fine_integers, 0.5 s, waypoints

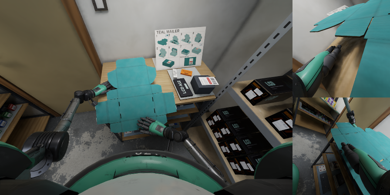R 285 -28 750, 14 23 -96, 51 82 27, 29, tips 55 104 74, 27 143 97, 5 152 104, -18 146 96, -40 121 88. L 576 289 780, 33 -24 -92, -74 54 -40, 30, tips 56 -104 74, 27 -143 96, 4 -153 102, -18 -145 98, -39 -122 87. Base. Head 0 53. Camera 86 0 1410, 59 0 -81, 0 -100 0
28484,-2791,74971,8347,29277,4034,2874,5531,10376,7419,2670,14325,9708,462,15175,10436,-1787,14593,9589,-3975,12099,8774,57555,28924,78012,-13166,25880,-5416,2961,5551,-10358,7449,2687,-14320,9646,409,-15318,10207,-1763,-14451,9796,-3924,-12171,8700,0,0,0,-14,9182

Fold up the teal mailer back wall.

28224,-2863,77248,8373,29295,3999,2965,5517,10401,7424,2631,14343,9708,397,15274,10241,-1828,14495,9710,-3998,12292,8488,58745,24691,77985,-12985,25980,-5431,2964,5522,-10368,7453,2691,-14396,9623,453,-15265,10256,-1780,-14395,9849,-3926,-12181,8590,6,1,2,14,9167
